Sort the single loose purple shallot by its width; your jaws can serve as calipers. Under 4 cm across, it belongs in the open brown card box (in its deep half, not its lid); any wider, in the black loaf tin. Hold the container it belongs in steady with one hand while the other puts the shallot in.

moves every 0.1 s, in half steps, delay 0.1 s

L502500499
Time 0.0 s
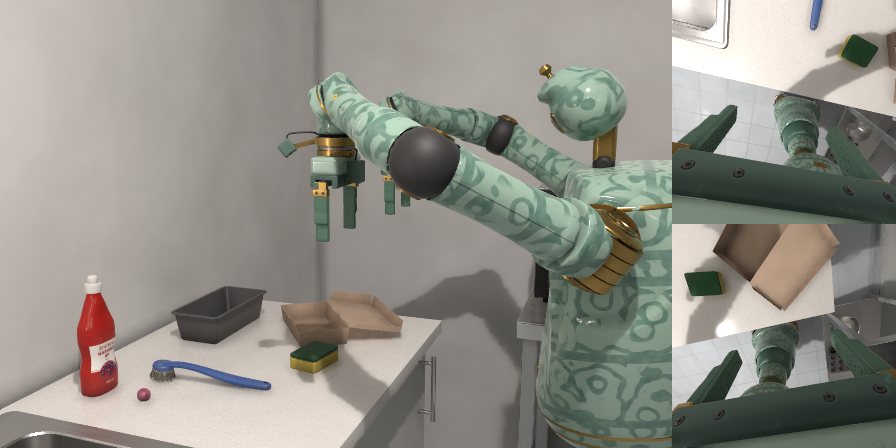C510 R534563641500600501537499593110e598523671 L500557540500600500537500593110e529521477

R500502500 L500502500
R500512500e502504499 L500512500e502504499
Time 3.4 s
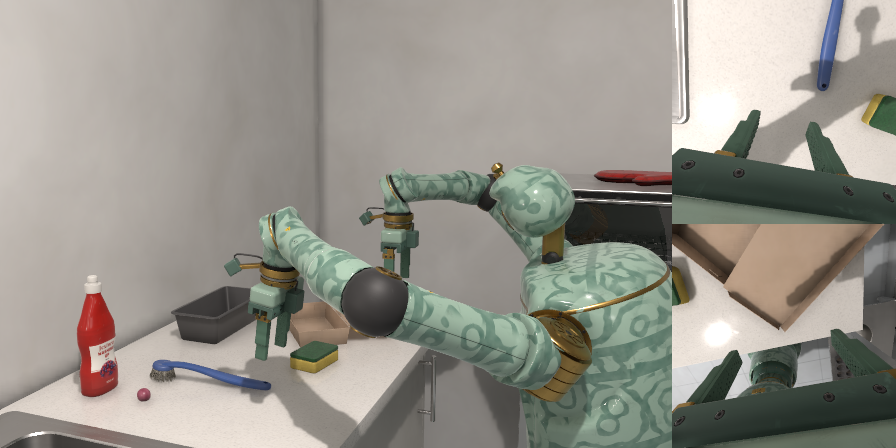C510 R534606641500600501537500593110e595558679 L468611546484598509542498591057e514568480

L383520521515506533500
L386518522515508533500
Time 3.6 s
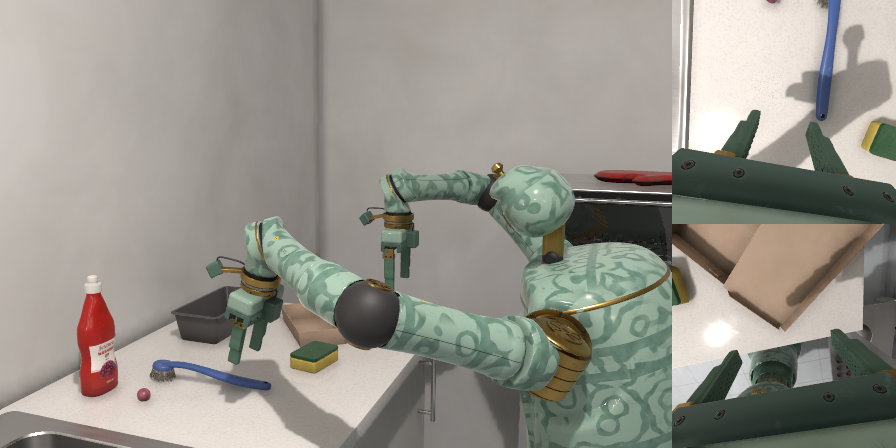C510 R534606641500600501537500593110e595558679 L456613548474595515544498590057e512573481

L384516522517508532500
L385516520517506532500
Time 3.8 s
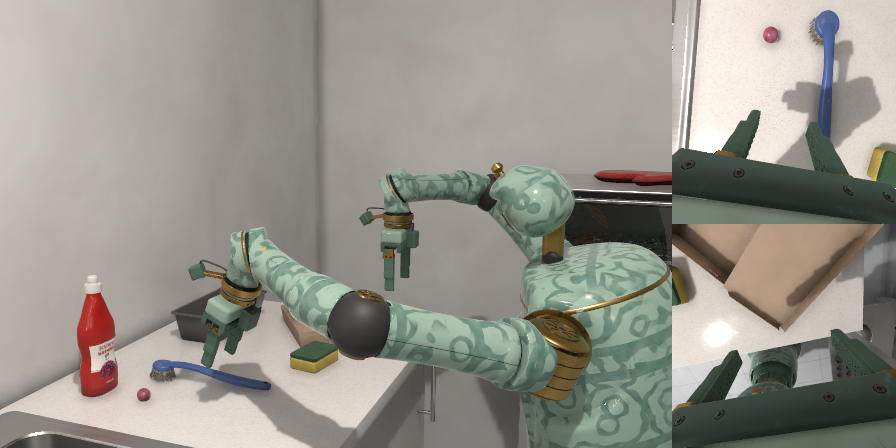C510 R534606641500600501537500593110e595558679 L443615550465591521547498588057e509578484

L390516520514506531500e485536532
L398514519514506529500e486530536
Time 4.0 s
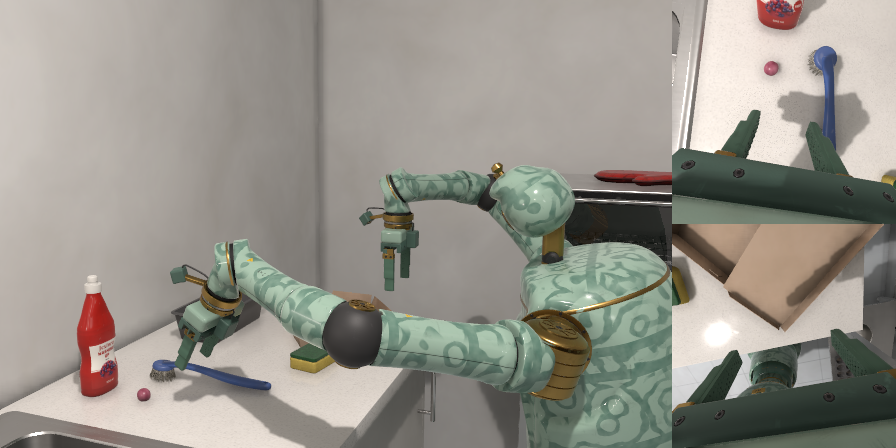C510 R534606641500600501537499593110e595558679 L431617552456586526549498587057e507582487

L412510516513504527500
L431508510511502522500
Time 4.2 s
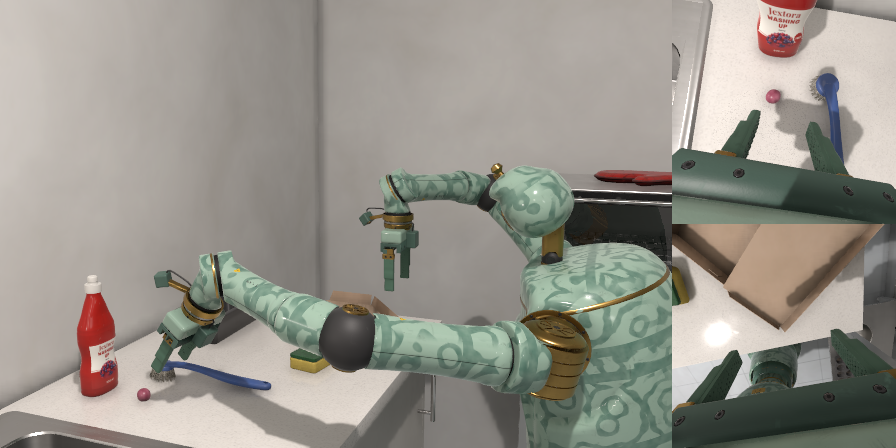C510 R534606641500600501537500593110e595559679 L421619554450581531551499586057e506585491

L454504508508502514500
L476500505504502509500
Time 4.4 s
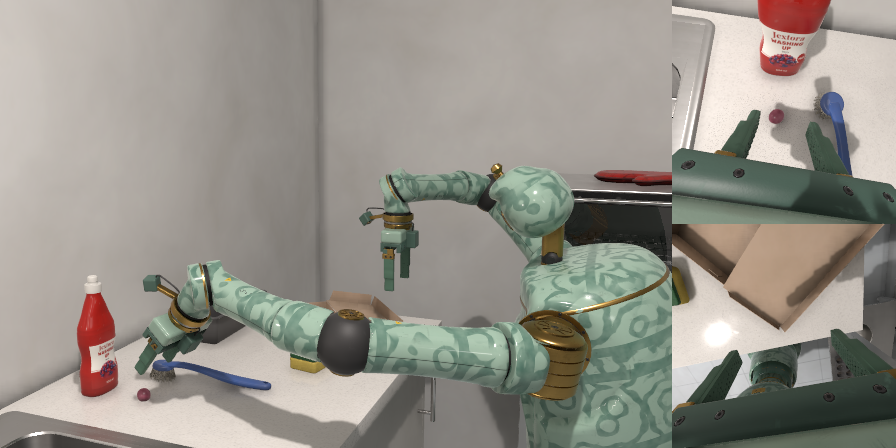C510 R534606641500600501537499593110e595559679 L415620554445576534552500586057e504588495

hold
hold
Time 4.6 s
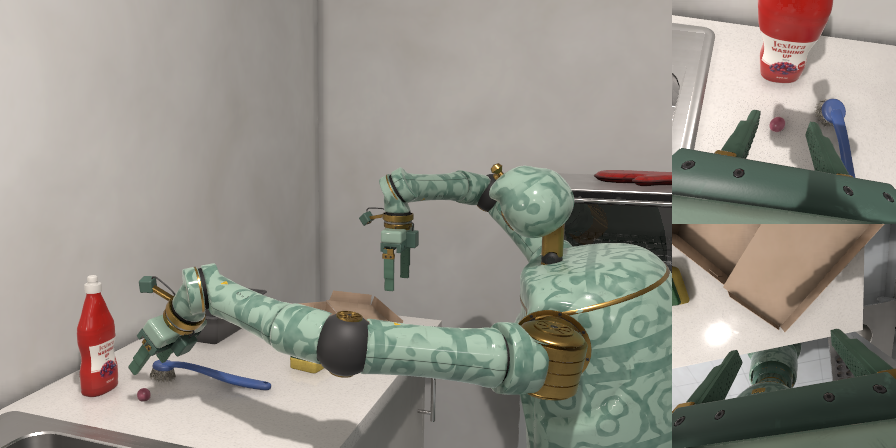C510 R534606641500600501537500593110e595559679 L413620555443575535552500585057e504589497

hold
hold
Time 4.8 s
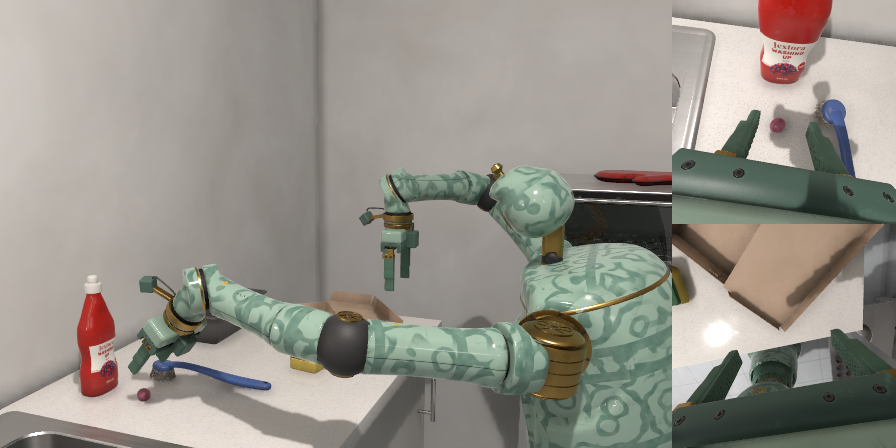C510 R534606641500600501537500593110e595559679 L413620555443574535552500585057e504589496

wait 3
L497522503
L491544506
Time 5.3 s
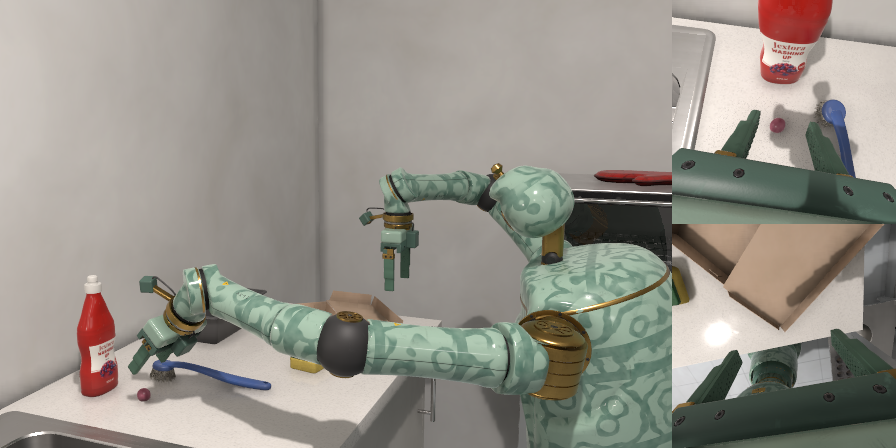C510 R534606641500600501537500593110e595559679 L413620555443574535552500585057e504589496

L487558505502500499500
L487556505
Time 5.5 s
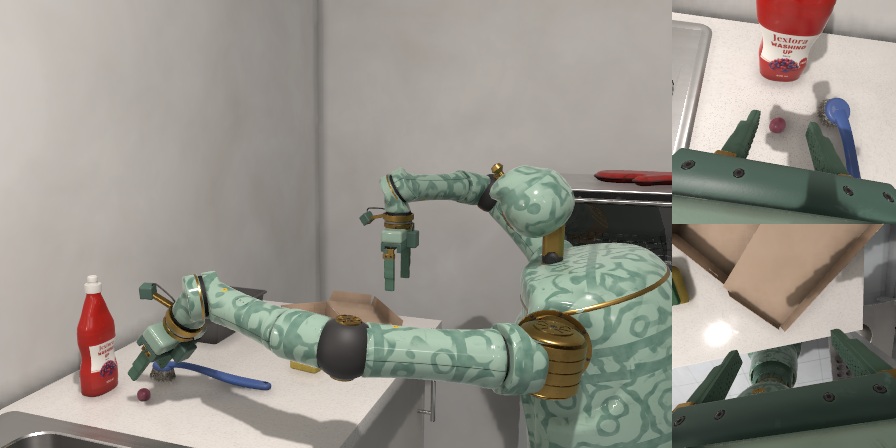C510 R534606641500600501537500593110e595559679 L412625556443574535552500585057e504592497

L491544504
L493528505
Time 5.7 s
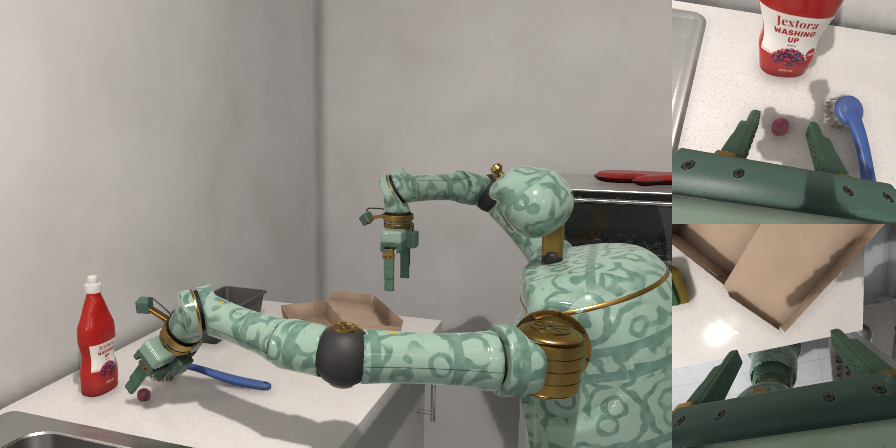C510 R534606641500600501537500593110e595559679 L410631556443574535552499585057e503595499

L496514501
L500506500
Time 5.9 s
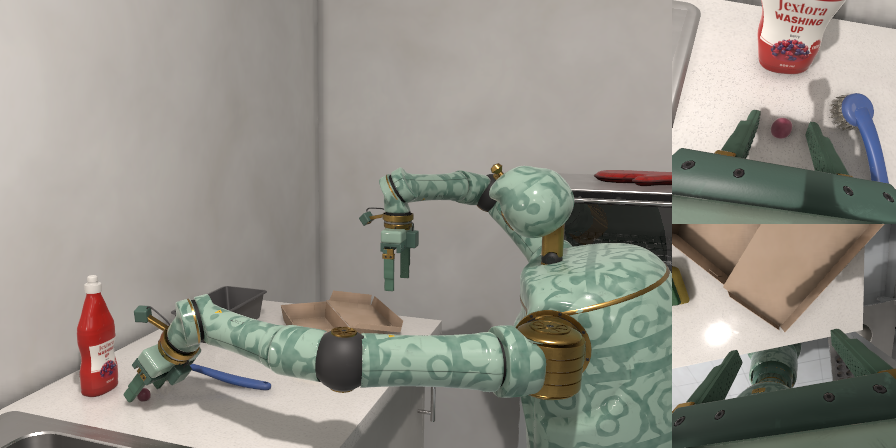C510 R534606641500600501537500593110e595559679 L409635556443574535552499585057e503597501

hold
hold
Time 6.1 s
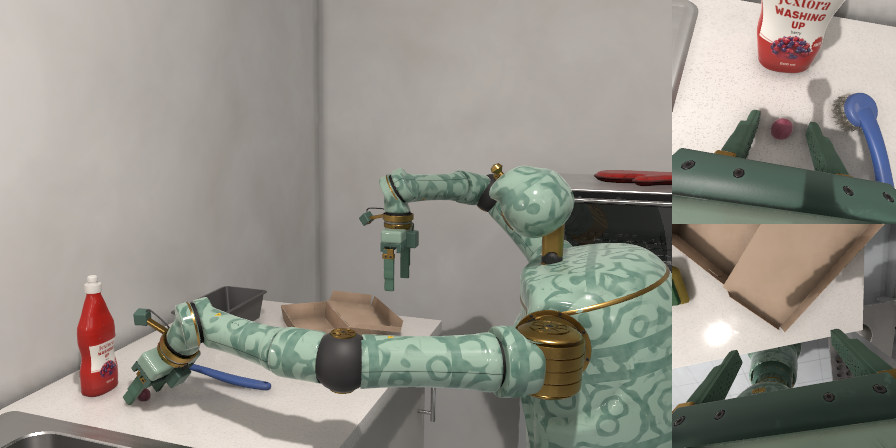C510 R534606641500600501537500593110e595559679 L409636557443574535552499585057e503597501

hold
L500498500500500500460
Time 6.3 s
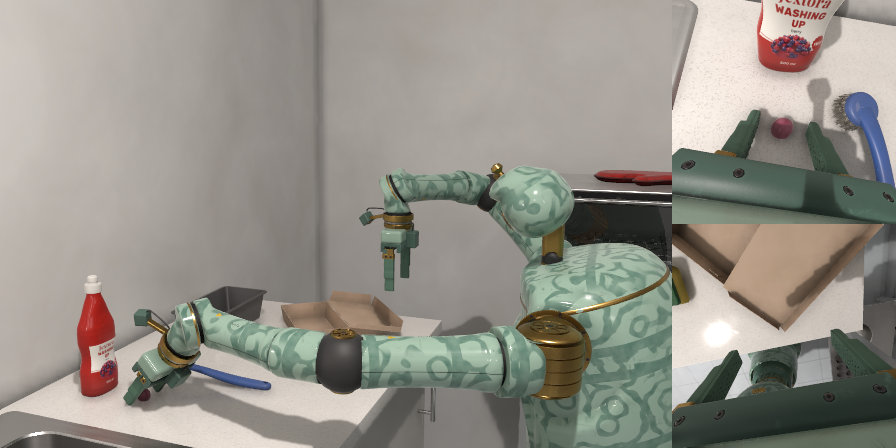C510 R534606641500600501537500593110e595559679 L409636557443574535552500585057e503597501

L499498498500500500460
L502498499500500500463
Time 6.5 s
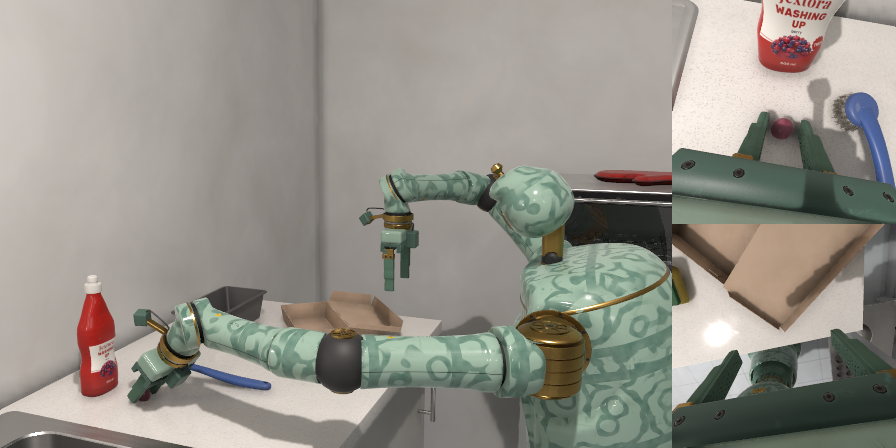C510 R534606641500600501537500593110e595559679 L409636556443574535552499585024e503597501

hold
hold
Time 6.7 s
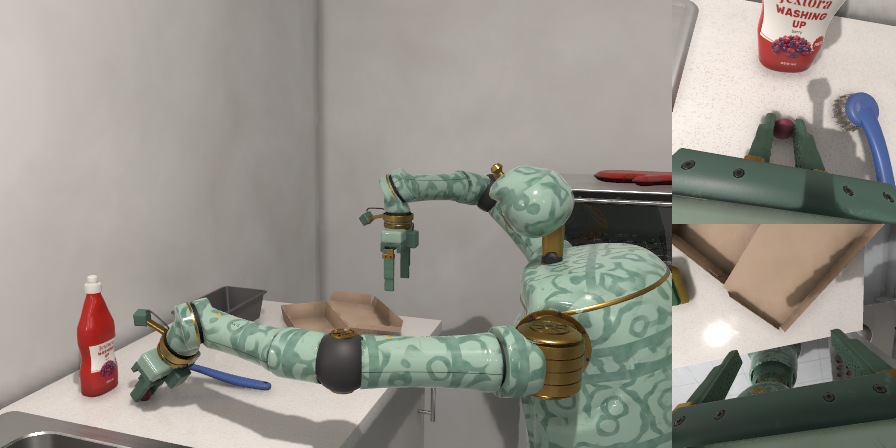C510 R534606641500600501537500593110e595559679 L409636556443574535552499585023e503597501

hold
R476506520499492507500 L519474503497502499500
R449514540497484514460 L538448509496506495500
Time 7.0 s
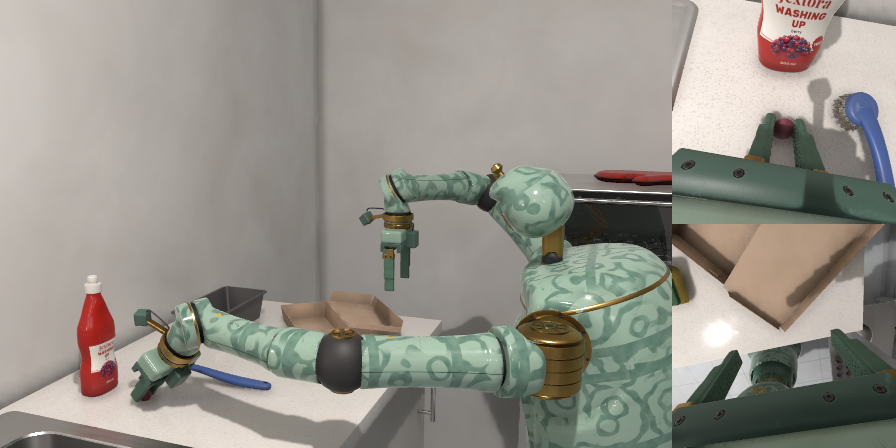C510 R534606641500600501537500593110e595559679 L409636556443574535552499585023e503597501

R430520556496478521460 L554432517494510491500e505454481
R419522562495474526460 L564430526492512490500
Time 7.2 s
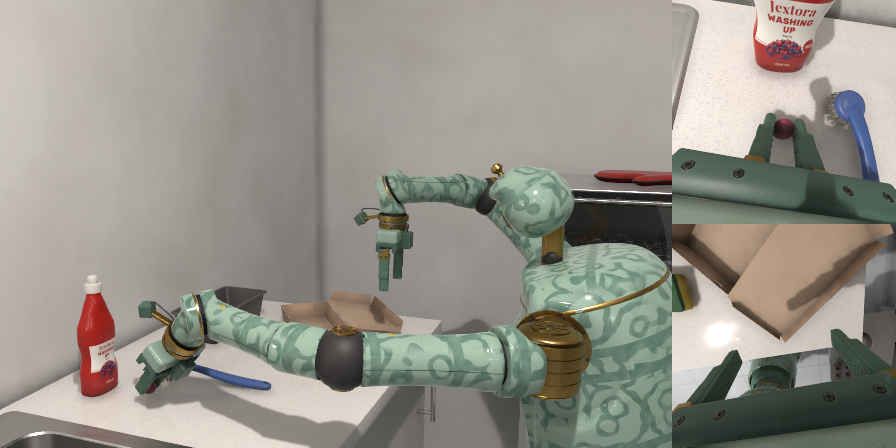C510 R529607644495600499532502595105e594562680 L413631557445575535554500584023e503595498

R414522566494472528466 L571436538492512490500
R413522567494472528500 L576450551493510492500
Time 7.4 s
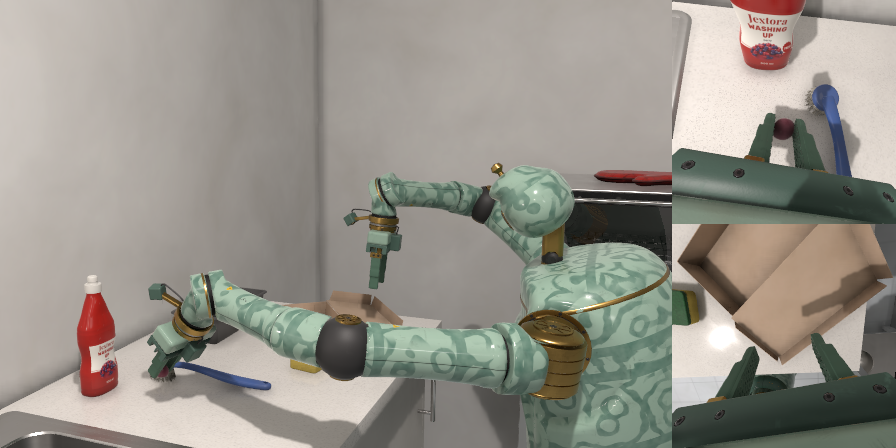C510 R520609651487599496523506597065e592568683 L419623560448578535557501582023e504589497

R413522567494472528500 L578468566495508493500
R414522566496474527500 L576482573496506495500
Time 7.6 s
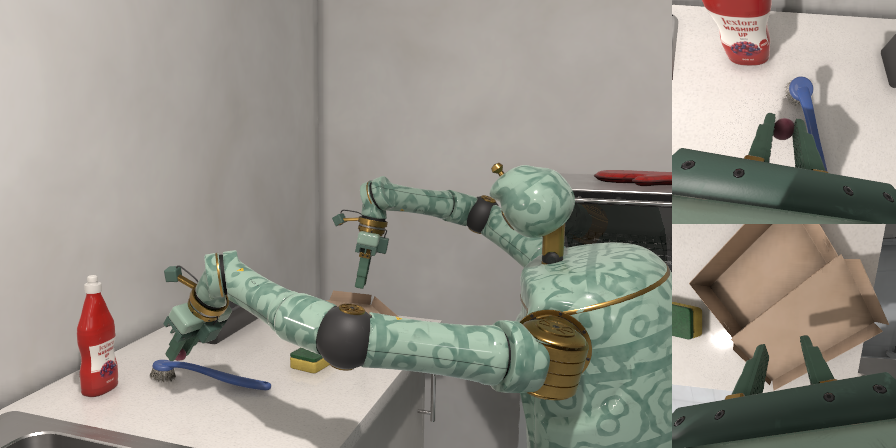C510 R511612658479597492511511599040e590574684 L426618565452580535560501580023e505586497

R413522567496474527500 L573492576496506495500e504474531
R416520564496474527500 L572498577496506495500
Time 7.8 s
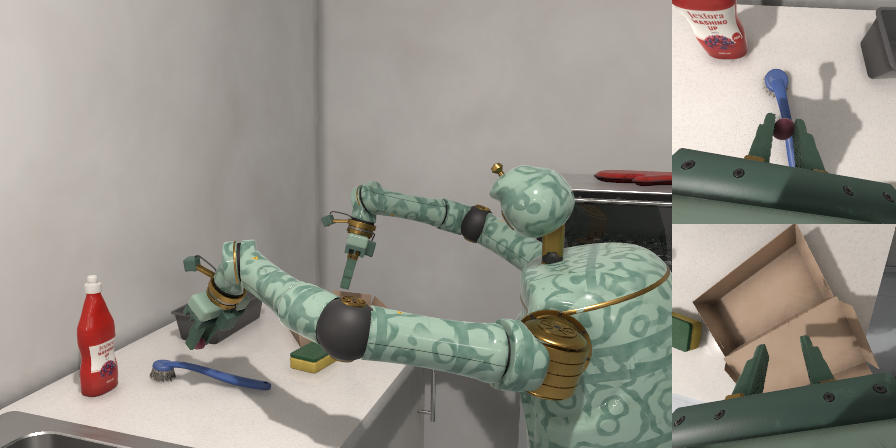C510 R502614664471595487500513599040e587580684 L434616573454581535562501579023e505583499

R424518558495476526500 L572498579498506494500
R432516551496478523500 L572498579498506494500
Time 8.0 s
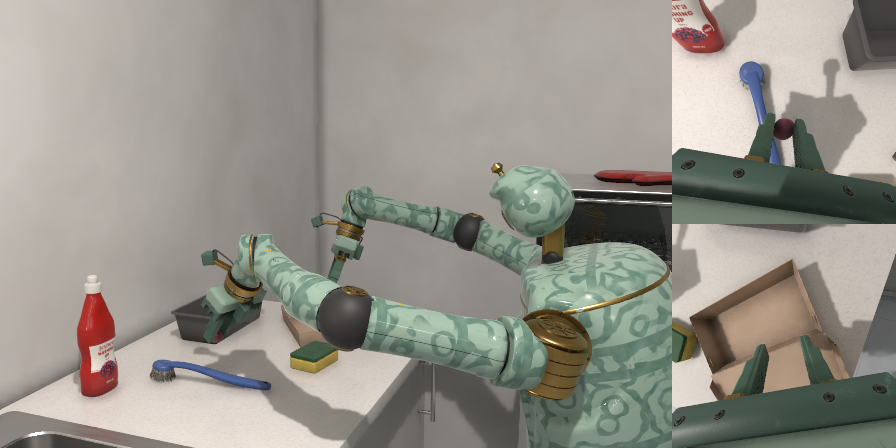C510 R493617671464592482489515598040e583585683 L441615581456583535563502577023e505581503

R448512538498484518500 L571498575496504495500
R465508525499490513500 L570498573497504497500
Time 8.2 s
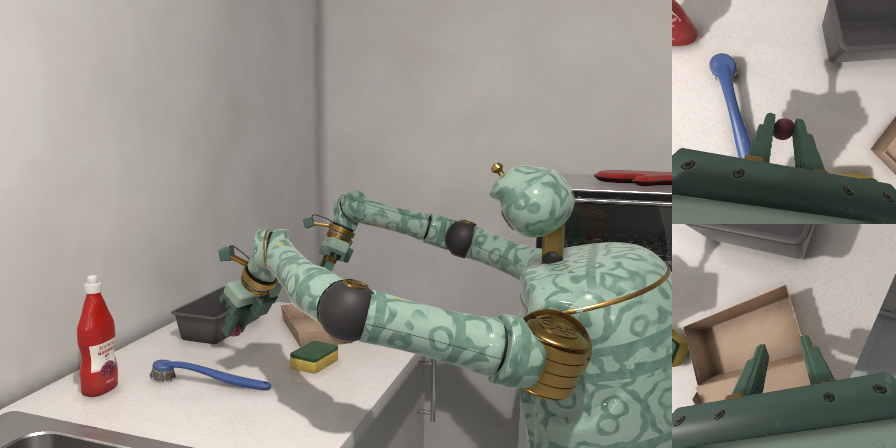C510 R486619676459588477480516597040e578588680 L449616590458584535565501576023e505579508

R484504513 L564496569497506497500
R495500504 L553496558499504496500
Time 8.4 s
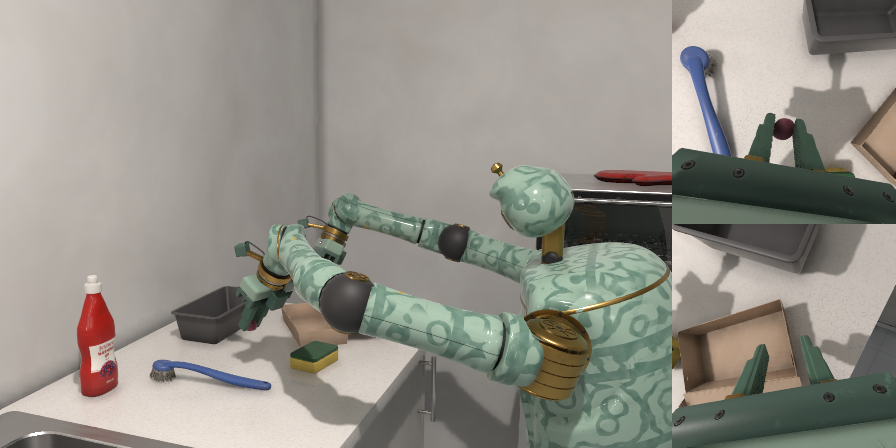C510 R482620679457586474475516596040e574590677 L456615598459585534566501575023e506578513

L540498542499502496500
R500498500501500502500 L528498528499502498500
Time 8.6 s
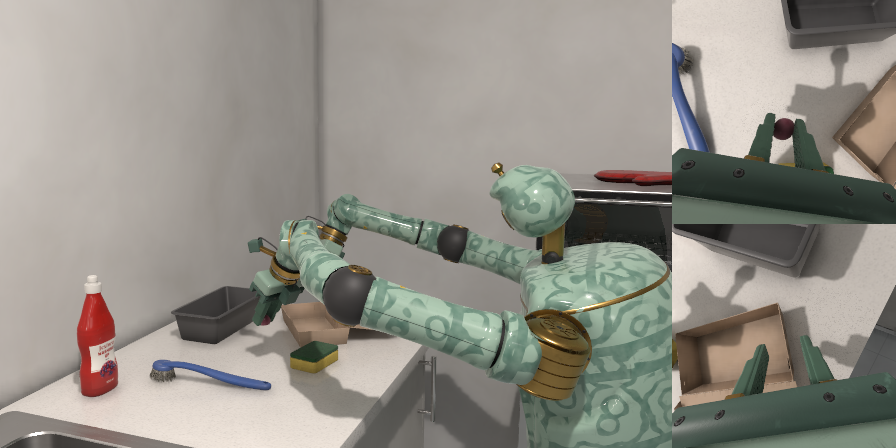C510 R481620680456586474475516595040e574590677 L461615605461586534567501574023e507577519

L514498514
hold
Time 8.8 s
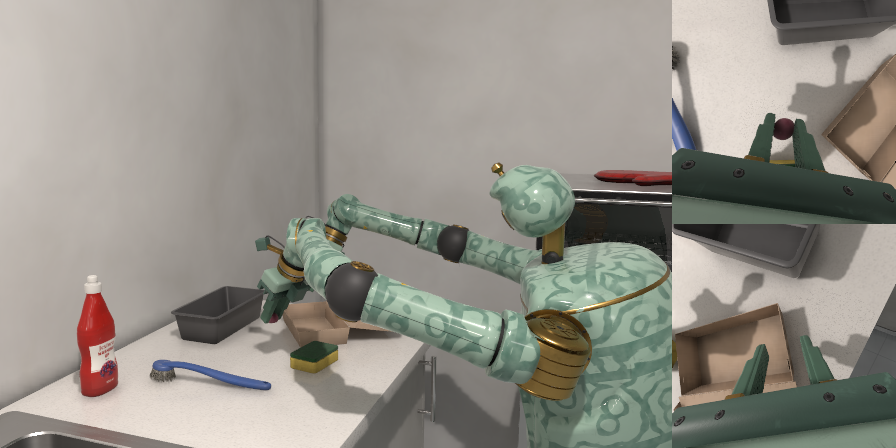C510 R481620680456586474474515595040e574590677 L464615608462586534568501574023e508576521

hold
hold
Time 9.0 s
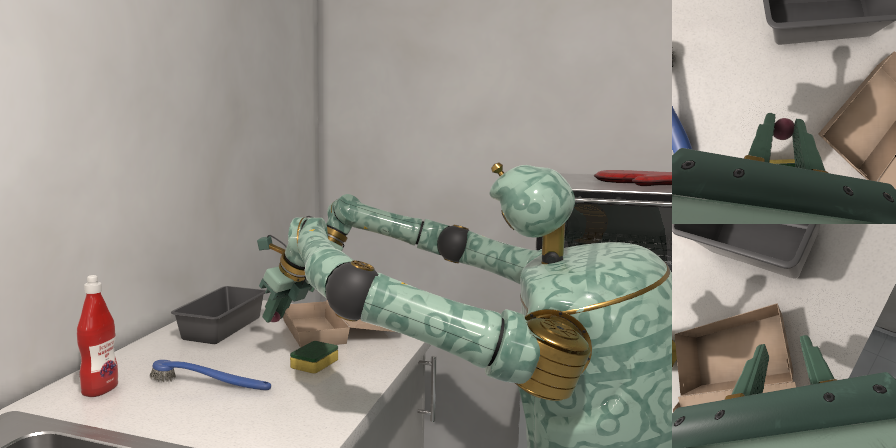C510 R481620680455586474474515595040e574590677 L465615609462586534568501574023e508576522

R502498499
R502500499
R498516494
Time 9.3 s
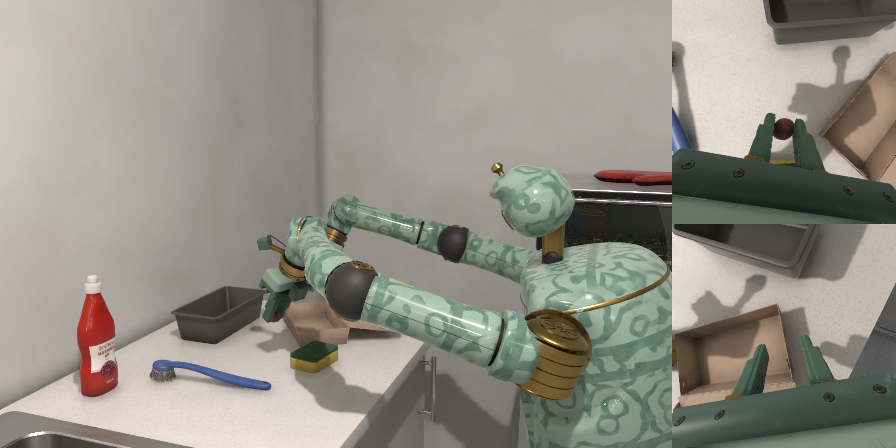C510 R481620680455586474474515595040e574590677 L465615609462586534568501574023e508576522

R494534491
R492544490e501516502
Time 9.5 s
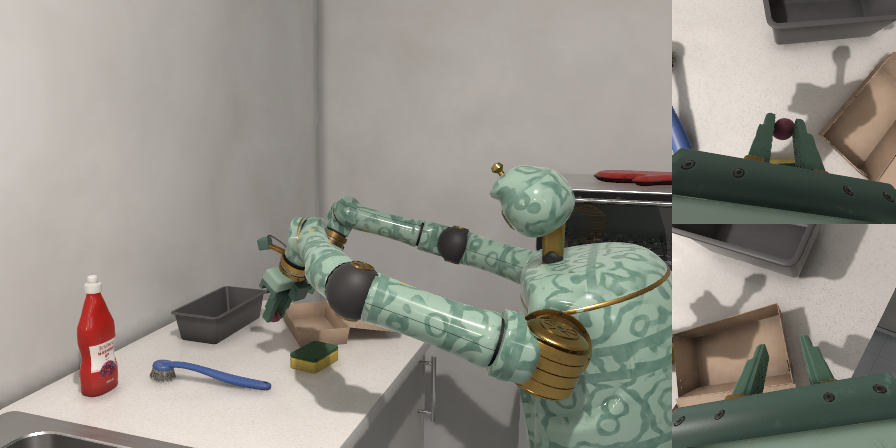C510 R480622679455586474474515595040e574591677 L465615609462586534568501574023e508576522

R492540490
R494530491
